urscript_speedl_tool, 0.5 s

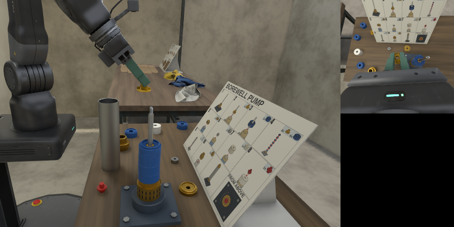R -61 107 544, 61 77 19, 29 1 -96, 14. Base. Camera 1129, 2 33 94, 100 -6 0

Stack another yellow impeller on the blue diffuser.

speedl(in_tool([-0.001, 0.182, -0.005, -0.13, 0.01, 0.15]), a=5)
rq_move(255)
set_base([0.000, 0.000, 0.000])
